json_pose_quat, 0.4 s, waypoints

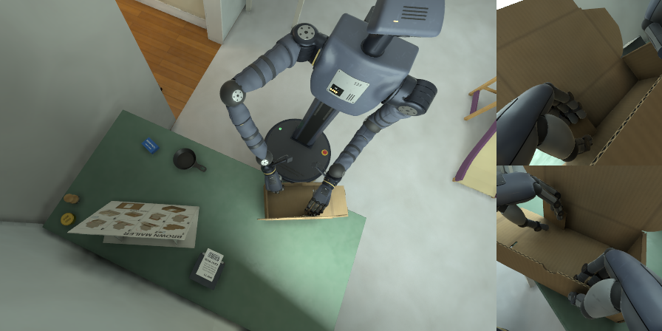R 471 -18 822, -28 30 -91, 80 59 -5, 0, tips 17 39 124, 22 51 124, 2 50 124, -12 50 120, -26 48 109. L 507 146 832, 65 -4 -76, -76 5 -65, 26, tips 15 -26 124, 21 -67 125, 4 -68 126, -13 -68 122, -28 -70 109. Base. Camera 791 -94 1981, -27 -9 -96, -49 87 5
{"right": {"position": [0.471, -0.018, 0.822], "rotation": [0.198, -0.446, -0.870, -0.070], "gripper": 0.000, "thumb": [0.017, 0.039, 0.124], "index": [0.022, 0.051, 0.124], "middle": [0.002, 0.050, 0.124], "ring": [-0.012, 0.050, 0.120], "little": [-0.026, 0.048, 0.109]}, "left": {"position": [0.507, 0.146, 0.832], "rotation": [0.235, -0.642, 0.685, -0.252], "gripper": 0.026, "thumb": [0.015, -0.026, 0.124], "index": [0.021, -0.067, 0.125], "middle": [0.004, -0.068, 0.126], "ring": [-0.013, -0.068, 0.122], "little": [-0.028, -0.070, 0.109]}, "base": [0.000, 0.000, 0.000]}

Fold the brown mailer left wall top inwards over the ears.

{"right": {"position": [0.468, -0.019, 0.810], "rotation": [0.201, -0.449, -0.868, -0.066], "thumb": [0.020, 0.074, 0.105], "index": [0.020, 0.034, 0.115], "middle": [0.004, 0.041, 0.120], "ring": [-0.012, 0.048, 0.119], "little": [-0.027, 0.048, 0.109]}, "left": {"position": [0.491, 0.146, 0.831], "rotation": [0.216, -0.593, 0.728, -0.268], "ring": [-0.012, -0.068, 0.122]}}
